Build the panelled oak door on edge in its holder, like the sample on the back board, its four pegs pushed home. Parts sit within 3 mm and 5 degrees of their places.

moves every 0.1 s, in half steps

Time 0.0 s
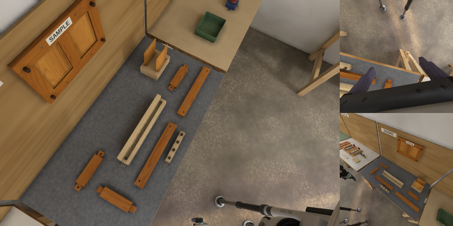C567 R544721212497600497507497400110e590678137

hold
B504501500
B515502500
B531505500
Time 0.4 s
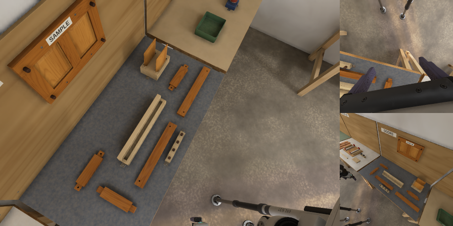C567 R541720213497600497507498400110e589678138

B545507500
B555509500
B560510500
B561510500
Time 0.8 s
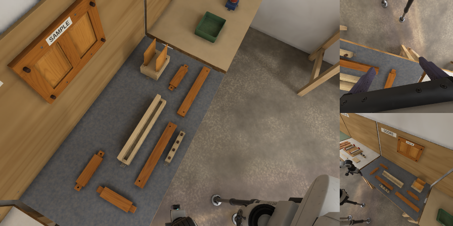C567 R521721225497600497507497400110e570678148

B556509500
B547507500
B535505500
B520503500
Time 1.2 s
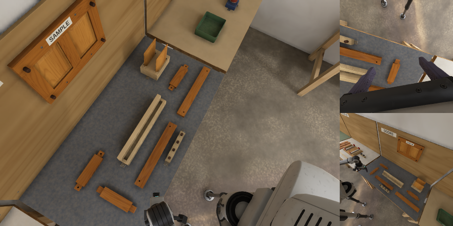C567 R504721234497600497507497400110e552678158

hold
hold
hold
hold
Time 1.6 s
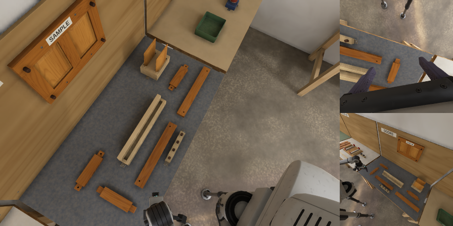C567 R504721234497600497507497400110e550678159

hold
hold
hold
R500500502
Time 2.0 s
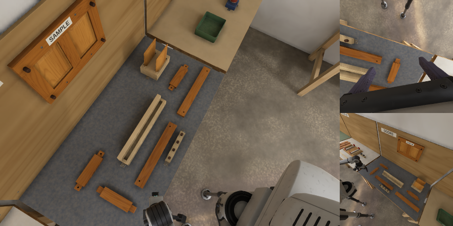C567 R504721234497600497507497400110e550678159

R496500508502500500500
R492500518506500502500
R485498532512500504500e488502504
R481496548518500504500e484502506
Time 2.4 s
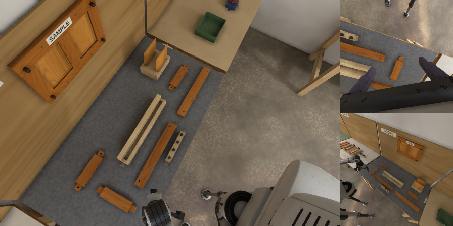C567 R502720239495600503507503400110e549678159

R475492563524500505500e476502509
R470488577530500507500e470504511
R466482591536498507500e466504515
R464476605540498507500e460504519
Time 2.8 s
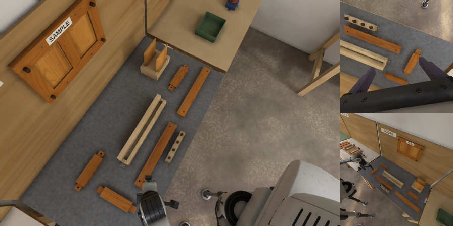C567 R495718255491597525507525404110e542678162

R463466619544498507500e453506523
R463456631550498505500e449506527
R465444639556496503500e447508531
R467430643560496501500e445508537
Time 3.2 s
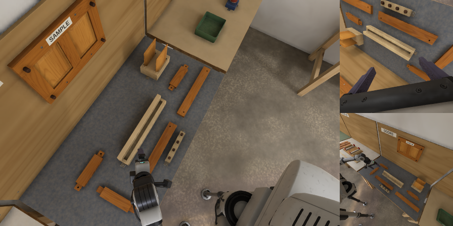C567 R487708282487582556508557418110e532679168

R471416645562496499500e445508539
R473404645566496495500e443510545
R477390644570496492500e441512549
R481380636572496490500e443512555
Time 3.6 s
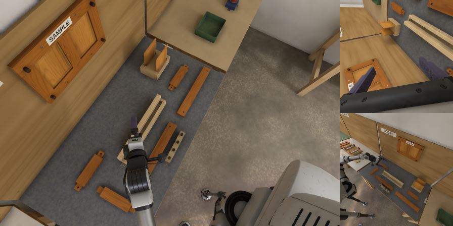C567 R481687312487548587512587453110e520680177

R483372626572498488500e445510559
R485366614572498484500e447510563
R486360602572498480500
R488362586573498478500
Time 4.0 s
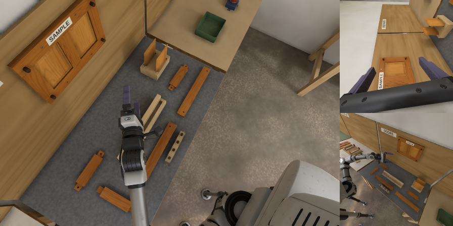C567 R478660335489502599524597501110e509682190

R488366570573500476500
R487372556571500476500
R483382542569502474500e462510577
R483392530567502473500e468506577
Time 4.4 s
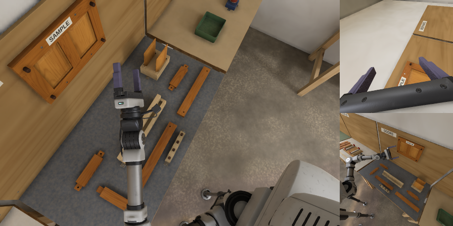C567 R475635345486457589540580545110e500684206

R484404518565502473500e472508577
R482418508561502475500e478506576
R482432502559502475500e482506572
R484444496555502477500e486504570
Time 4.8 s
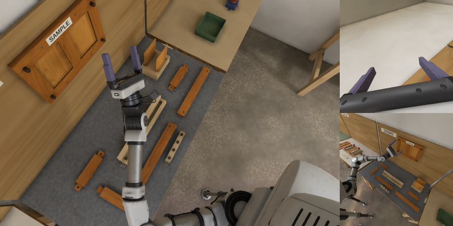C567 R472618347477427564552547571110e495685221

R486458492551502477500e489506566
R488470490546502479500e493506562
R490478490542502483500e495506558
R490486488536500485500e497506552
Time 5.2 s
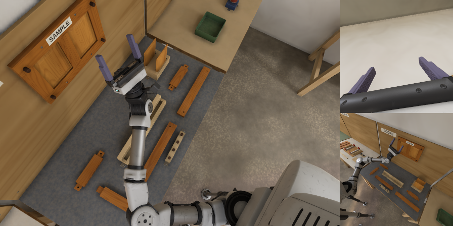C567 R470612345468414539557515581110e493686234

R492492488532500485500e499504546
R494496490528500487500e499506540
R496498492524502491500e501500534
R496502494518500492500e501502526
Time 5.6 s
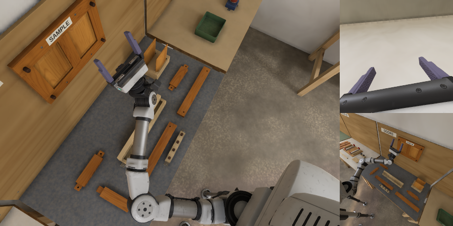C567 R469612343461411522558495581110e493687242

R498502494512500494500
R500500496508500496500
R500500498
R500500500
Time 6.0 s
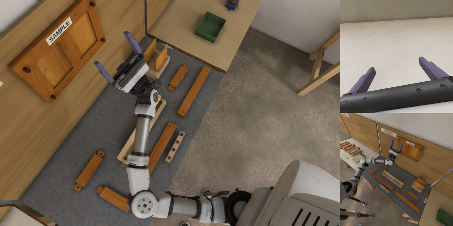C567 R469612342459411518558489581110e493688245

hold
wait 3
R504498500502500500500
R512494500504500498500
R518490500504500496500e500506518
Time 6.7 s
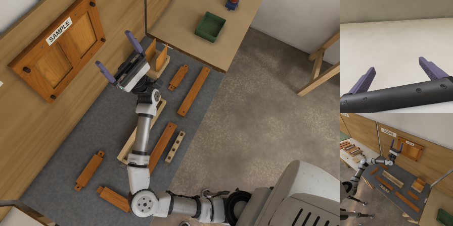C567 R470611342458411516558488581110e493688246

R524486501506498494500e497520524
R528482499508498492500e499522534
R544470497514504494500e503518544
R560450489520510494500e507512550
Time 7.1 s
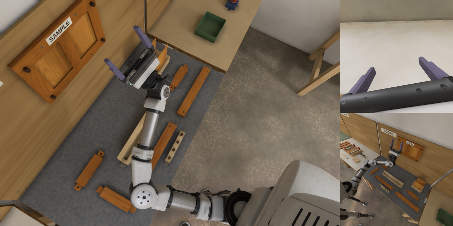C567 R477606342454412510558479579110e493691252

R570438482524514495500e511510560
R571434474526516493500e515510564
R567436465528518491500e518510568
R561438455530518487500e524512577
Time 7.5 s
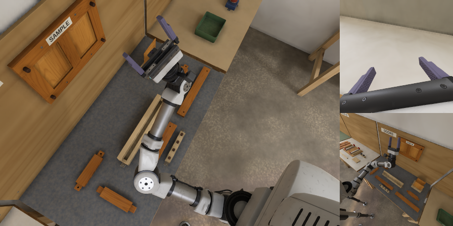C567 R492592336449414499565461565110e496693265

R553442447532518483500e530510581
R541450439534520479500e536510583
R525462435533522473500e542516585
R508476432533522469500e550516587
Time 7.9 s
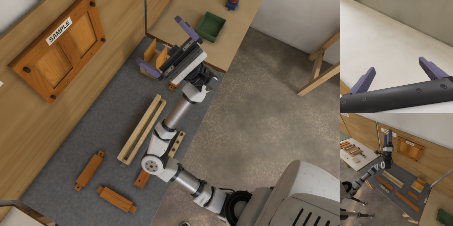C567 R499583324434425488564437544110e503696282

R487492436531522465500e554518583
R471508443529524461500e562516583
R463518449531528459500e572510584
R461528455537532459500e580502580
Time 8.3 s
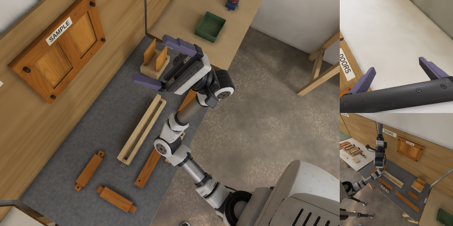C567 R494585312414449489549414516110e515699299

R457538467539534457500e586496574
R448556483537534453500e591492568
R444574505533534451500e599492564
R443596529529536447500e603496558
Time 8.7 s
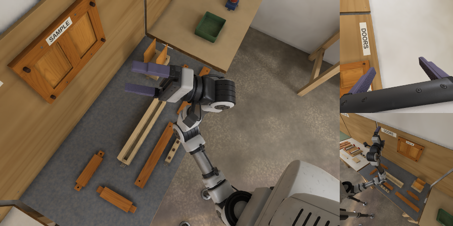C567 R483597310402482503517403484110e534698314

R449614553525536445500e611494552
R460630573521536442500e613494545
R478644594515536440500e613500537
R498656610509538440500e607496526
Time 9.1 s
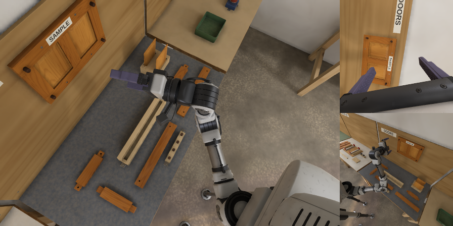C567 R476625326407520529471408472110e556698324

R517662618503536440500e612502520
R539668625499536442500e610498512
R563670625495536444500e610502506
R585670622491536446500e604506500
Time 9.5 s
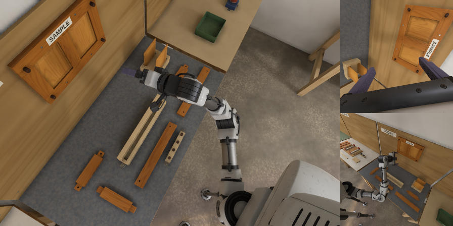C567 R485660352433554550432428485110e579699327

R604666612489534448500e600504494
R620660603485532452500e596502488
R632652589483532456500e596504482
R638642573481530460500e584500480
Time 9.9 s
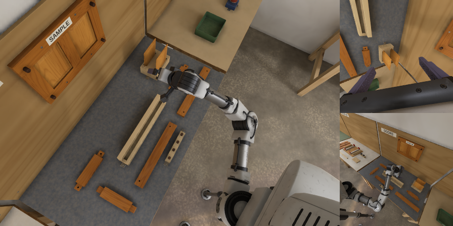C567 R510693373467576555411455510110e599700325

R639634557481528462500e577500478
R639622545481528466500e573506476
R635610531481526472500e565504475
R628596521483522476500e561502473
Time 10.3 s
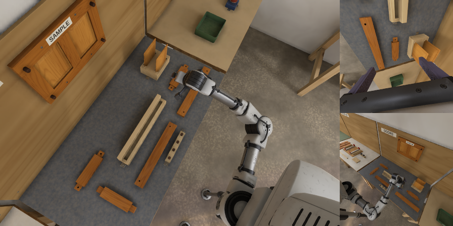C567 R538718382496588547407479531110e615701320

R616584511482520478500e549502477
R602570504484518480500e540502479
R586558500486516484500e534500481
R570546498488512488500e530504483
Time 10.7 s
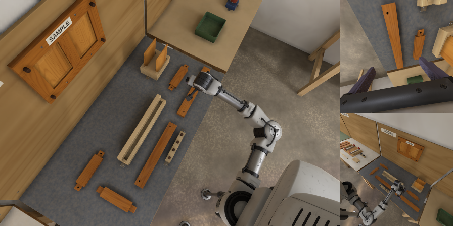C567 R558732383513592538410495544110e625702315

R554534495492508492500e520502488
R534524497494506494500e512500492
R518512498
hold
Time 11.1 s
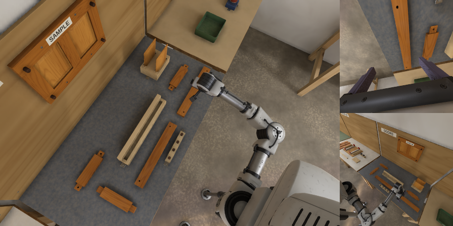C567 R565736382518592534412500547110e628702313

hold
R500500500
hold
R498506502500500500464
R496520510
R496538522
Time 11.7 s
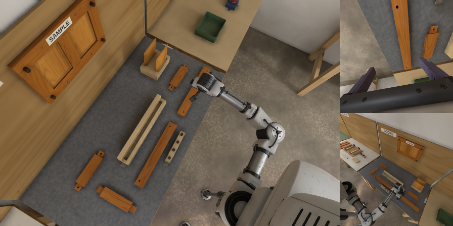C567 R565738383518592534412500547110e628703314

R493558534
R489574542
R489584548e474538517
R489586548500502500500e472538515
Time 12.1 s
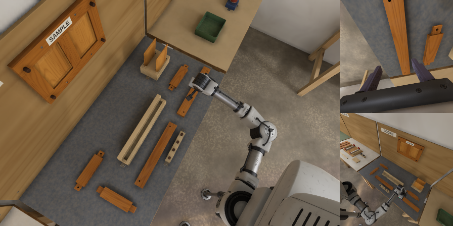C567 R563752391518593533412500547074e623710317

R491582546e470536515
R493574540e478534510
R497558530e482526508
R500538518e490518504
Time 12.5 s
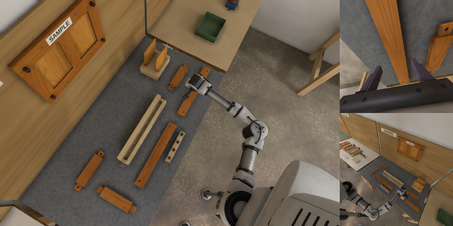C567 R561767399518593533412500548074e618717319

R500514508
R500506502
hold
hold
